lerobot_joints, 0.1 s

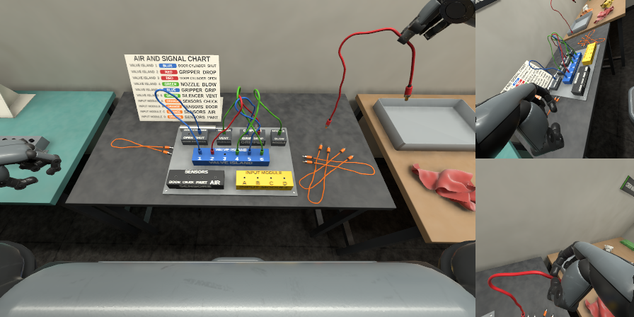R joints 56 98 -44 113 69 -72 92, 613 -404 486, 27 23 -94, 67 -74 1, 0, tips 18 36 108, 24 52 110, 6 45 63, -14 43 56. L joints 57 140 -82 125 151 -44 -71, 331 473 306, 0 1 -100, -76 65 1, 10, tips 18 -28 107, 26 -65 109, 6 -44 75, -13 -40 67. Torso joints 773. Base. Head 0 57. Camera 120 0 714, 54 0 -84, 0 -100 0
{"right_j1.pos": 56.5, "right_j2.pos": 97.9, "right_j3.pos": -44.1, "right_j4.pos": 113.0, "right_j5.pos": 69.2, "right_j6.pos": -71.9, "right_j7.pos": 92.0, "right_grip.pos": 0, "right_thumb_x.pos": 17.6, "right_thumb_y.pos": 35.6, "right_thumb_z.pos": 108.0, "right_index_x.pos": 24.3, "right_index_y.pos": 51.7, "right_index_z.pos": 109.5, "right_middle_x.pos": 5.6, "right_middle_y.pos": 45.2, "right_middle_z.pos": 63.3, "right_ring_x.pos": -13.5, "right_ring_y.pos": 42.6, "right_ring_z.pos": 56.2, "left_j1.pos": 56.6, "left_j2.pos": 140.4, "left_j3.pos": -81.8, "left_j4.pos": 124.9, "left_j5.pos": 151.4, "left_j6.pos": -43.8, "left_j7.pos": -70.6, "left_grip.pos": 10, "left_thumb_x.pos": 17.5, "left_thumb_y.pos": -27.9, "left_thumb_z.pos": 107.4, "left_index_x.pos": 25.6, "left_index_y.pos": -64.5, "left_index_z.pos": 108.8, "left_middle_x.pos": 5.6, "left_middle_y.pos": -44.2, "left_middle_z.pos": 75.3, "left_ring_x.pos": -13.1, "left_ring_y.pos": -40.2, "left_ring_z.pos": 67.1, "t1.pos": 772.9, "forward.pos": 0.0, "left.pos": 0.0, "turn_left.pos": 0.0, "pan.pos": 0.0, "tilt.pos": 57.3}

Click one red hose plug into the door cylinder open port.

{"right_j1.pos": 56.5, "right_j2.pos": 97.9, "right_j3.pos": -44.1, "right_j4.pos": 113.0, "right_j5.pos": 69.2, "right_j6.pos": -71.9, "right_j7.pos": 92.0, "right_grip.pos": 0, "right_thumb_x.pos": 18.6, "right_thumb_y.pos": 42.7, "right_thumb_z.pos": 104.1, "right_index_x.pos": 23.4, "right_index_y.pos": 45.1, "right_index_z.pos": 105.7, "right_middle_x.pos": 5.6, "right_middle_y.pos": 45.2, "right_middle_z.pos": 63.2, "right_ring_x.pos": -13.4, "right_ring_y.pos": 42.1, "right_ring_z.pos": 56.7, "left_j1.pos": 56.6, "left_j2.pos": 140.4, "left_j3.pos": -81.9, "left_j4.pos": 124.9, "left_j5.pos": 151.4, "left_j6.pos": -43.8, "left_j7.pos": -70.7, "left_grip.pos": 10, "left_thumb_x.pos": 16.7, "left_thumb_y.pos": -27.8, "left_thumb_z.pos": 107.3, "left_index_x.pos": 25.3, "left_index_y.pos": -64.6, "left_index_z.pos": 108.7, "left_middle_x.pos": 5.6, "left_middle_y.pos": -44.2, "left_middle_z.pos": 75.4, "left_ring_x.pos": -13.2, "left_ring_y.pos": -40.2, "left_ring_z.pos": 67.2, "t1.pos": 772.9, "forward.pos": 0.0, "left.pos": 0.0, "turn_left.pos": 0.0, "pan.pos": 0.0, "tilt.pos": 57.2}
